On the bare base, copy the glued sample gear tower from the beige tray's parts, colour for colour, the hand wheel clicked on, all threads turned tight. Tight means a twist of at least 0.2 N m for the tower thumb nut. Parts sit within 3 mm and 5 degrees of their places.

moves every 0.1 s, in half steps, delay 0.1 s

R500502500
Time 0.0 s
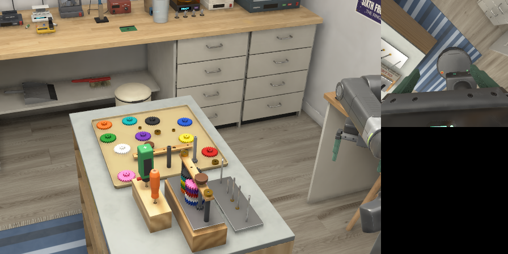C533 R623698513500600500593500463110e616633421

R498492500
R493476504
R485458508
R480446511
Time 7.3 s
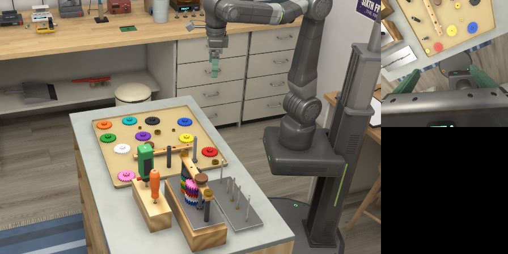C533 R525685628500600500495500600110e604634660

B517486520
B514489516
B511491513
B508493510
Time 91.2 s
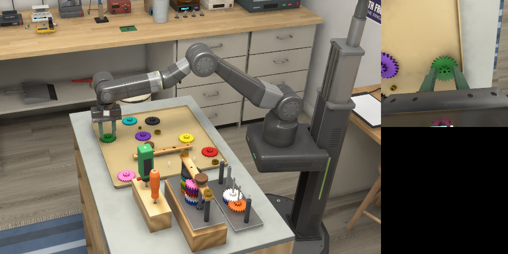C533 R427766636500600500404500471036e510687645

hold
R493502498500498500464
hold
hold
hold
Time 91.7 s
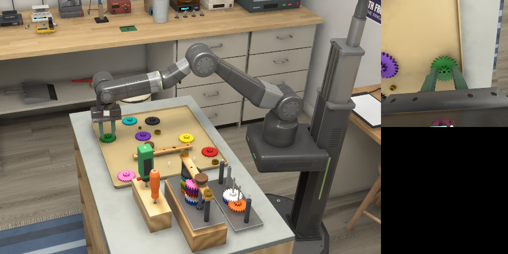C533 R427766636500600500405500470023e510687645

hold
hold
R494494499
R496476499
R510460489500502500500
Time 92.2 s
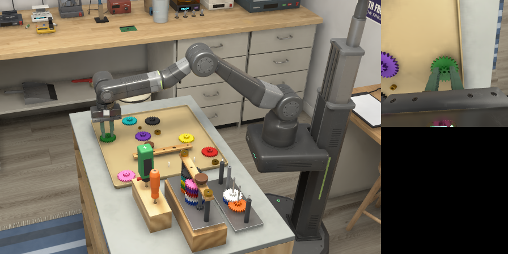C533 R427764636500600500405500470021e510686645

R533454474
R554454460502502500500
R567460453
R574466449500502498500
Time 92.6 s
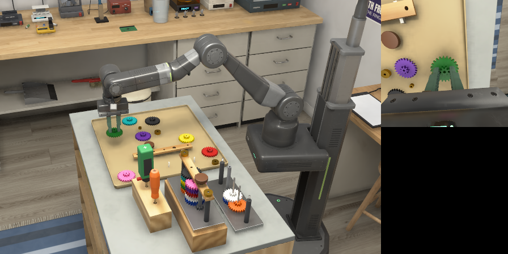C533 R437754629500600500404500471021e517677643

R576470447
R576472447500502498500
R578474446500504498500
R577476444
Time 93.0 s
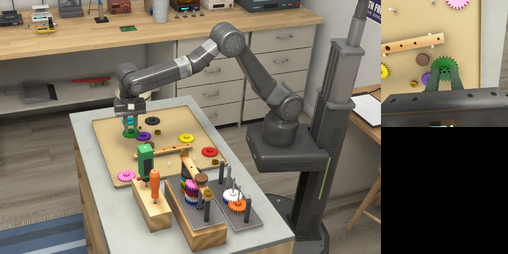C533 R454747618500600500404500473021e531663640

R577478444500502500500
R577478444
R579480442500502498500
R579482442500502498500
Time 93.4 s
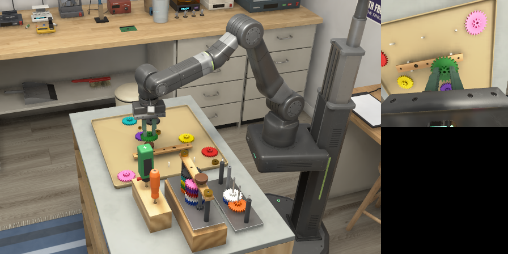C533 R473742605500600500403500474021e545654637

R577482442500502498500
R577482442500502498500
R578484440500502498500
R578486440500502500500
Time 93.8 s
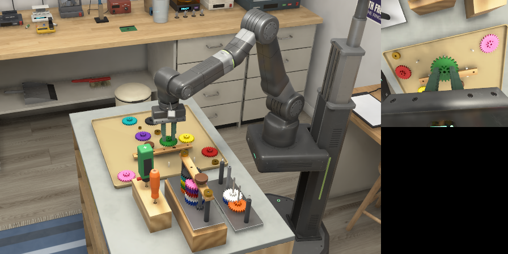C533 R491737592500600500403500476021e557648635

R576486441500502500500
R576486441500502498500
R576488439500504498500
R575490437
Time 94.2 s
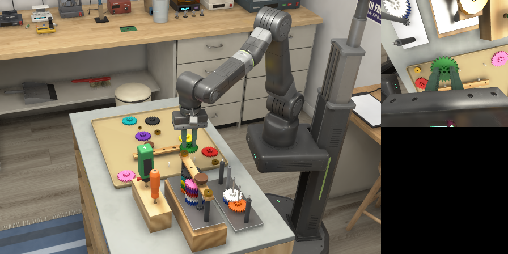C533 R509734579500600500402500478021e567645634

R575490435
R575492435498502499500
R574494433
R572496431500502498500
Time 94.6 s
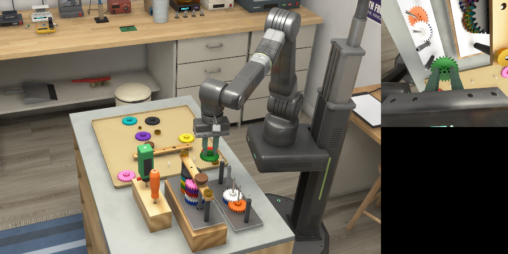C533 R526732565500600500402500480021e575644631

R569498430500502500500
R565502429500502500500
R558506426500502498500
R544508436
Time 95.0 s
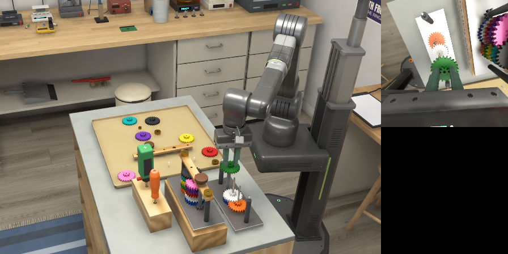C533 R542731549500600500402500482021e580646624

R528510452
R513508470498502500500
R503506487
hold
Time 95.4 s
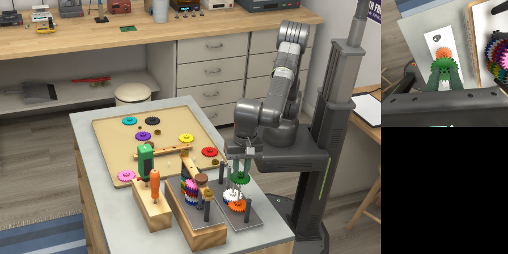C533 R548733539500600500402500483021e582649617

hold
R498502500
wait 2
R500500500
hold
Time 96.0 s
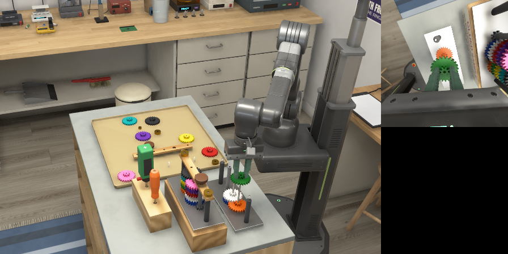C533 R548733539500600499402500483021e582649617

hold
hold
R496516501
R496530501
R498532500
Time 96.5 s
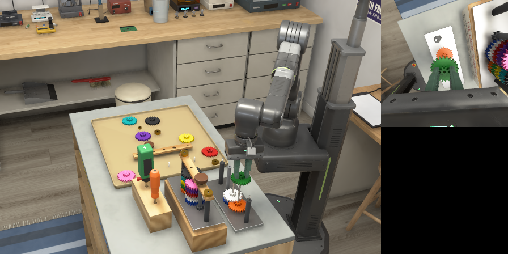C533 R548734539500600499402500483021e582649617

R498526500
R498522500
R498518500
R498510500
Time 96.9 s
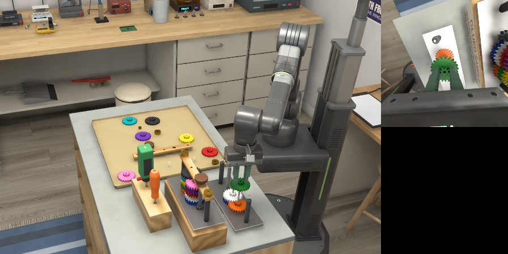C533 R548740539500600499402500483021e582650615

hold
hold
R499516502
R499534502
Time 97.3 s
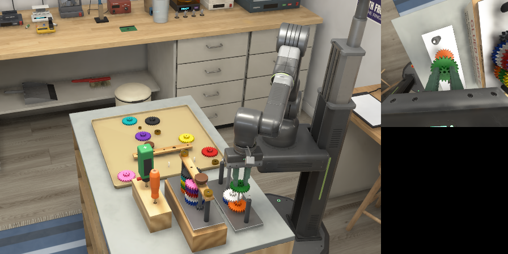C533 R548741539500600499402500483021e582650615

R499552502
R499560502
R499552502
R499536502
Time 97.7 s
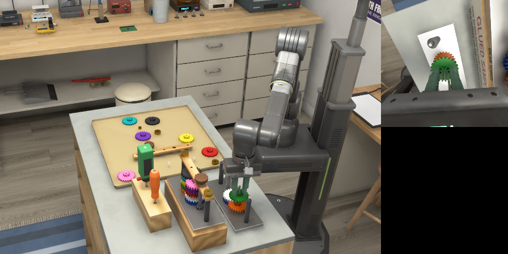C533 R548752539500600499402500483021e581653612

R499526502
R499522502
R499514502
hold
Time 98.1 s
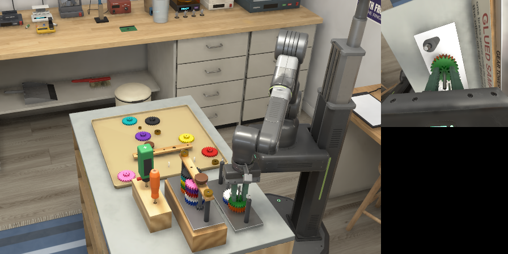C533 R548757539500600499402500483021e580654610

hold
R499502502502500500515
hold
hold
hold
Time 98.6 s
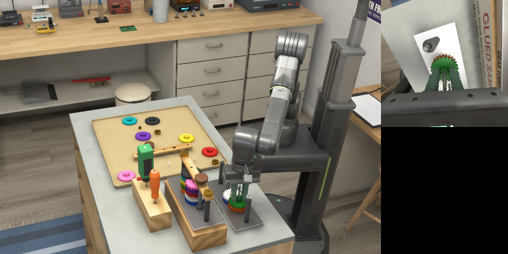C533 R548757539500600500402500483021e580655609

hold
hold
R498490499
R498472500
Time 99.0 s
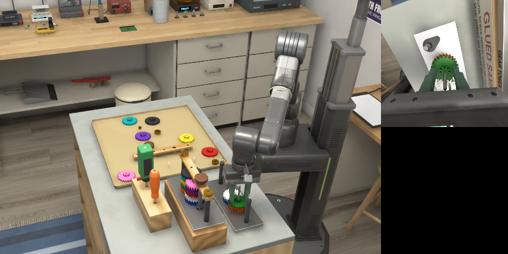C533 R548757539500600500402500483036e580655609

R496448501
R496428501
R494424510500498498500
R490436527500496498500
